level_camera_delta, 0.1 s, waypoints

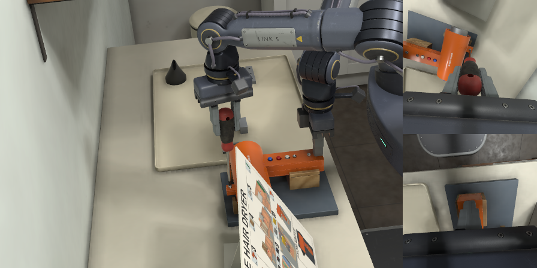R 186 951 1237, 0 100 0, 7 0 -100, 0. L -19 809 1155, -1 100 -1, -95 -1 -30, 31. Base. Camera 1810, -5 58 81, 100 9 0

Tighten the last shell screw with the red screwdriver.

R500501500500500500500 L501501500501576499469 B500501500
